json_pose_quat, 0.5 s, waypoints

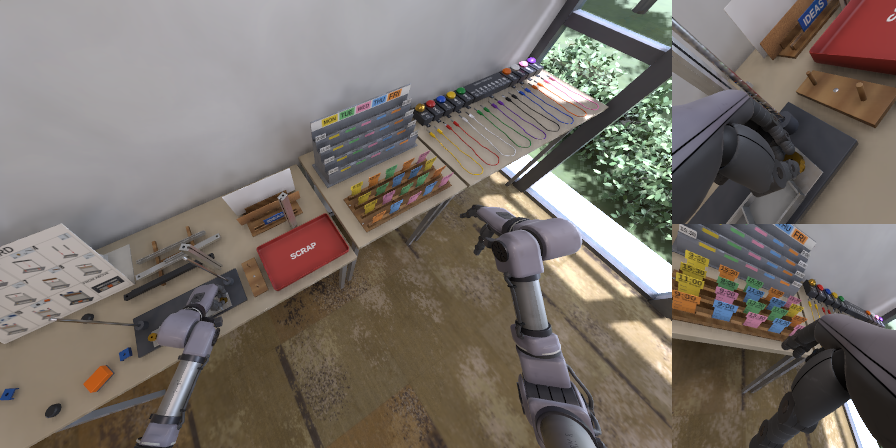R 500 -399 285, 0 0 -100, 100 0 0, 96, tips 15 -12 123, 26 105 124, 5 106 125, -16 106 122, -40 102 103. L 346 410 51, 0 0 -100, -99 -15 0, 8, tips 17 -37 123, 22 -60 124, 5 -60 125, -11 -40 60, -27 -37 54. Base. Head 0 63. Camera 223 1 885, 45 0 -89, 0 -100 0
{"right": {"position": [0.500, -0.399, 0.285], "rotation": [0.001, -0.707, -0.707, 0.000], "gripper": 0.096, "thumb": [0.015, -0.012, 0.123], "index": [0.026, 0.105, 0.124], "middle": [0.005, 0.106, 0.125], "ring": [-0.016, 0.106, 0.122], "little": [-0.040, 0.102, 0.103]}, "left": {"position": [0.346, 0.410, 0.051], "rotation": [0.001, -0.759, 0.651, 0.001], "gripper": 0.008, "thumb": [0.017, -0.037, 0.123], "index": [0.022, -0.060, 0.124], "middle": [0.005, -0.060, 0.125], "ring": [-0.011, -0.040, 0.060], "little": [-0.027, -0.037, 0.054]}, "base": [0.000, 0.000, 0.000], "head": [0.000, 1.100]}

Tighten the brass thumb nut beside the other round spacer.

{"right": {"position": [0.500, -0.400, 0.286], "rotation": [0.000, -0.707, -0.707, 0.000]}, "left": {"position": [0.346, 0.408, 0.048], "rotation": [0.001, -0.565, 0.825, -0.003], "gripper": 0.000, "thumb": [0.018, -0.057, 0.114], "index": [0.021, -0.051, 0.121], "middle": [0.005, -0.051, 0.119], "ring": [-0.011, -0.041, 0.057], "little": [-0.027, -0.039, 0.052]}}
